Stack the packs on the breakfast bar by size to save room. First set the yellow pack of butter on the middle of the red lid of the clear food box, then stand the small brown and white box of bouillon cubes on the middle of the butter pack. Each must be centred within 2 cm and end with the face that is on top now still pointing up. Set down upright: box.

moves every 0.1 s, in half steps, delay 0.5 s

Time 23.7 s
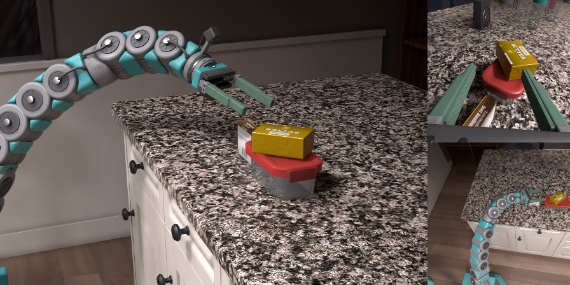C519 R521599572563528427425497434063e420601631

R495504508
R498502500500502500500
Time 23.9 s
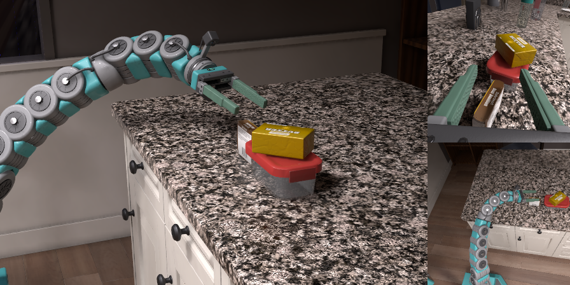C519 R519601578557525422420498441063e421603635

hold
hold
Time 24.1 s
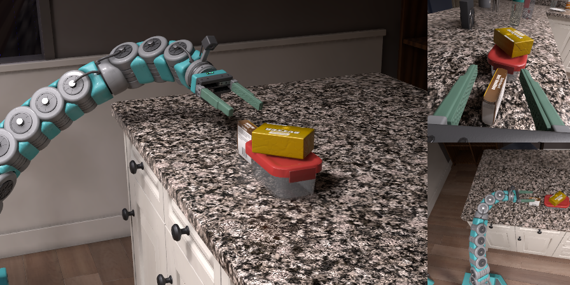C519 R517603583552522418416500446063e422607640

hold
hold
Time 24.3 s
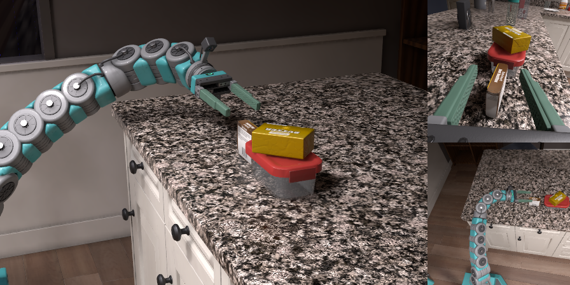C519 R516604586550521416414500449063e423609642

R500500498
R500500496
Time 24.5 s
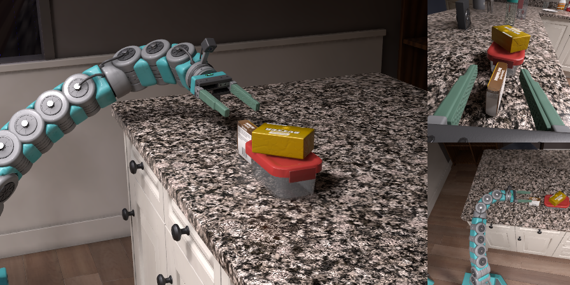C519 R516604586549520415414500450063e424609642

hold
hold
hold
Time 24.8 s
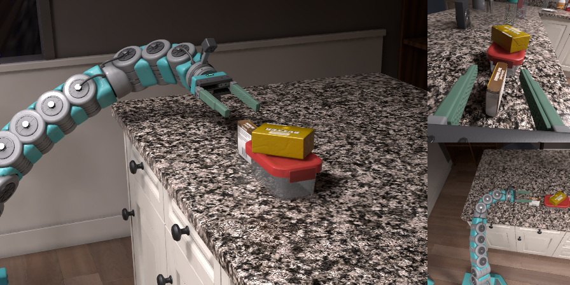C519 R516605586549521415413500450063e424610642

R503504494500498500506
R505512486498496500500
R510520477494490497500
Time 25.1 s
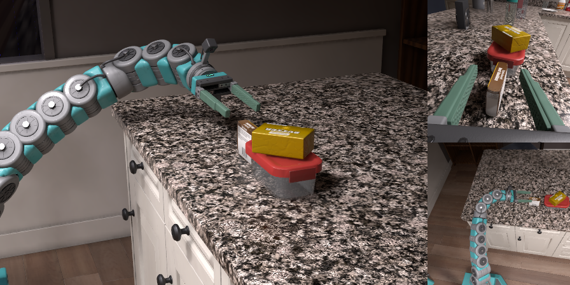C519 R516605586549521415413500450063e424610642

R515526469492486495500
R515532465494488495500
R517538463496490496500
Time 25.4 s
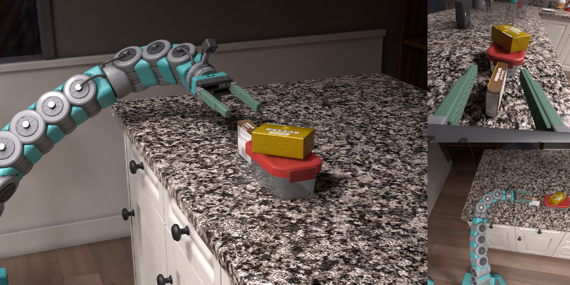C519 R516605586549521415413500450063e424610642

R515530469
R510524477
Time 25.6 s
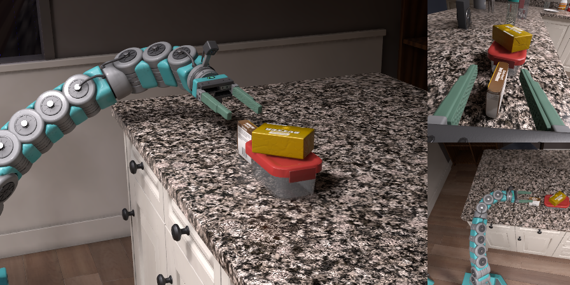C519 R517606584550520416414500449063e424610641

R509516487500498500500
R505508490
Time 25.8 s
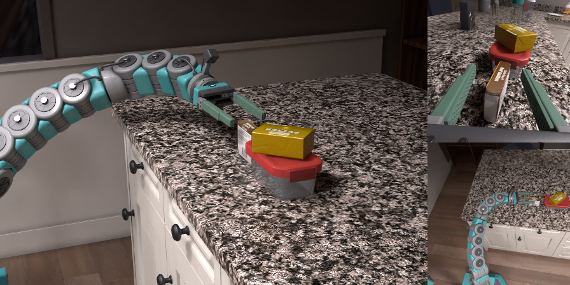C519 R519610580556516418417499444069e421610642

R501502494
hold
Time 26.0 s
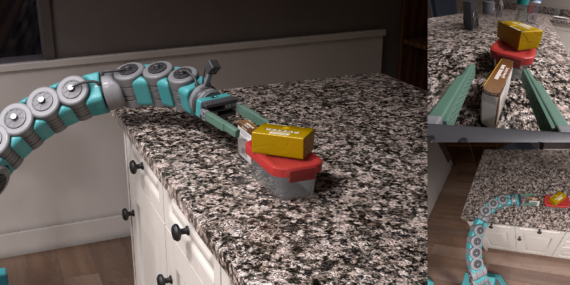C519 R522615577558514420419500441069e421612641

R498498500500500500460
R498498500500500500460
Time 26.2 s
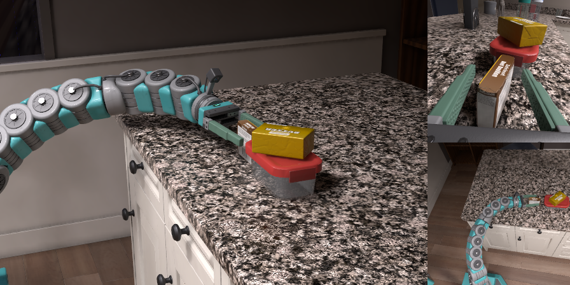C519 R523617575558514420419500441069e422613640

R498498500500500500460
hold
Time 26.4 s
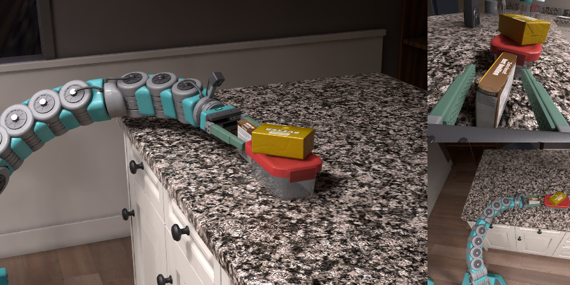C519 R524618574559514420420500440069e422613639

hold
R498500498500500500460
R498500498500500500468
hold
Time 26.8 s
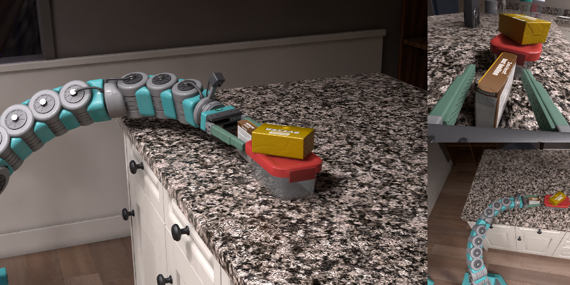C519 R524618574559514420420500440069e422613639

hold
hold
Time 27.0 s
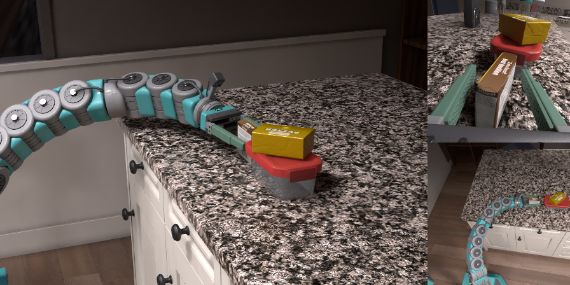C519 R524618574559514420420500440062e422613640

hold
hold
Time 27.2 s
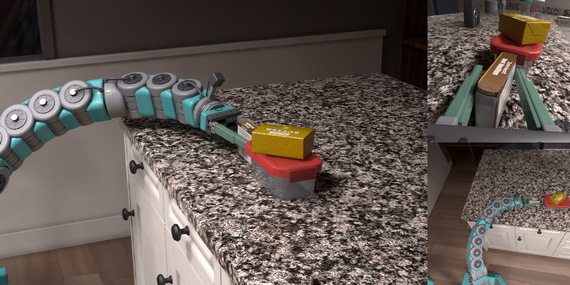C519 R524618574559514420420500440040e422613640

R498498498500500500496
hold
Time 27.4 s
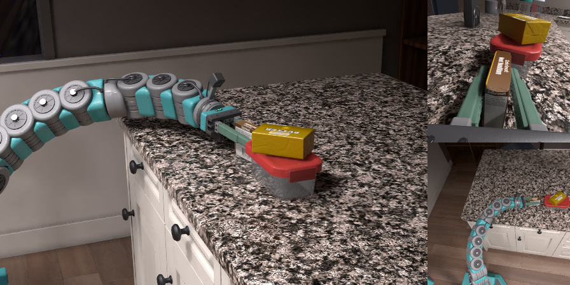C519 R524618574559514420420500440026e422613640

hold
R498486500
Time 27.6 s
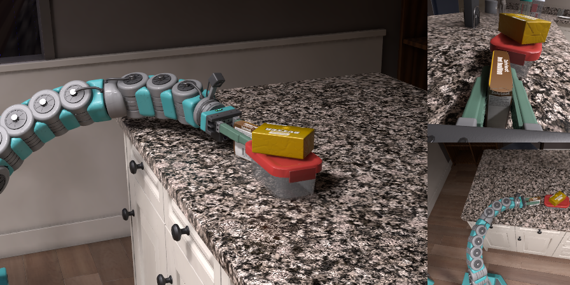C519 R524618574559514420420500440024e422613640

R498472498
R500452496500496500500
R505434494500492498500
R507420487500486498500
R512414475500480500500
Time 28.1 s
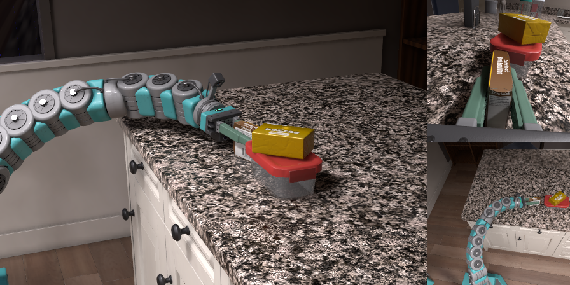C519 R524618574559514420420500440024e422613639

R520416460500474500500
R525424446500472498500
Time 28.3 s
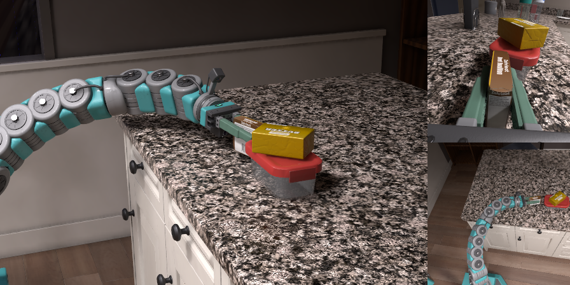C519 R524614574559514421420499440024e422612639

R528442432498472498500
R531460425498472498500
